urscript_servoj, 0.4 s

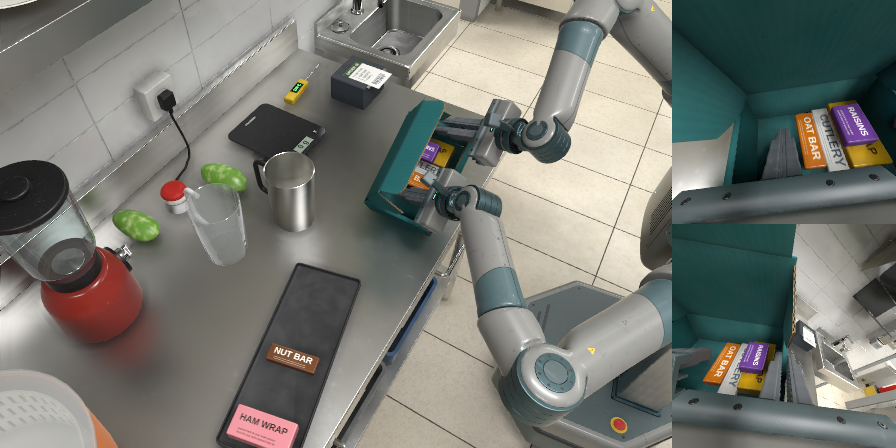R joints 131 -9 -109 99 -104 97 91, 626 80 176, 81 -36 -46, -10 -86 50, 9. L joints 101 60 -94 124 -116 48 82, 662 199 53, 66 -43 -62, -10 -86 50, 0. Torso joints 547. Base. Camera 459 981 968, 27 -55 -79, -91 -42 -1
servoj([2.2881, -0.1603, -1.9101, 1.7288, -1.8087, 1.6983, 1.5869]) # right
rq_move(237) # right
servoj([1.7577, 1.0460, -1.6482, 2.1596, -2.0218, 0.8421, 1.4354]) # left
rq_move(255) # left
set_torso([0.547])
set_base([0.000, 0.000, 0.0000])

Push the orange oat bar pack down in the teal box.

servoj([2.2885, -0.1585, -1.9121, 1.7361, -1.8141, 1.6993, 1.5955]) # right
rq_move(240) # right
servoj([1.7572, 1.0479, -1.6482, 2.1627, -2.0281, 0.8436, 1.4354]) # left
rq_move(246) # left
set_base([0.000, 0.000, 0.0001])
